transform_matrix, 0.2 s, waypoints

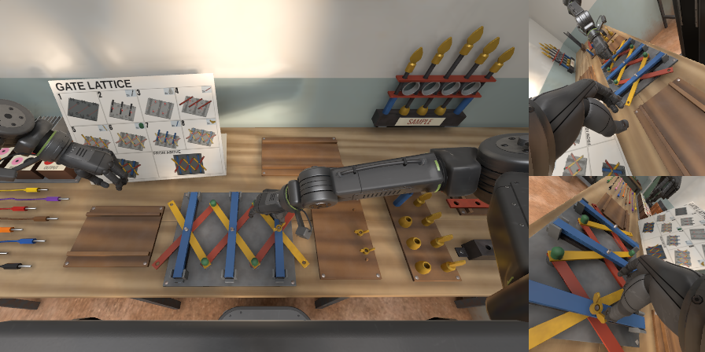R 368 -5 52, 0 0 -100, 27 96 0, 46, tips 8 1 105, 12 83 105, 6 36 62, -8 34 56, -18 33 50. L 414 363 150, 0 0 -100, 0 100 0, 20, tips 13 -23 104, 20 -56 105, 6 -56 105, -8 -34 56, -18 -33 50. Base. Head 0 55. Camera 126 2 598, 57 0 -82, 0 -100 0
right matrix: -0.964 0.267 0.002 0.368 0.267 0.964 -0.002 -0.005 -0.002 -0.001 -1.000 0.052; gripper: 0.046; thumb: 0.008 0.001 0.105; index: 0.012 0.083 0.105; middle: 0.006 0.036 0.062; ring: -0.008 0.034 0.056; little: -0.018 0.033 0.050
left matrix: -1.000 -0.004 -0.001 0.414 -0.004 1.000 0.004 0.363 0.001 0.004 -1.000 0.150; gripper: 0.020; thumb: 0.013 -0.023 0.104; index: 0.020 -0.056 0.105; middle: 0.006 -0.056 0.105; ring: -0.008 -0.034 0.056; little: -0.018 -0.033 0.050
base: 0.000 0.000 0.000
head: 0.000 0.959

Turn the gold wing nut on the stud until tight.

right matrix: -0.970 0.244 0.000 0.358 0.244 0.970 -0.003 -0.009 -0.001 -0.002 -1.000 0.052; gripper: 0.053; thumb: 0.009 -0.006 0.103; index: 0.013 0.083 0.106; ring: -0.008 0.034 0.055
left matrix: -1.000 -0.004 0.000 0.413 -0.004 1.000 0.004 0.363 0.000 0.004 -1.000 0.150; little: -0.017 -0.033 0.050
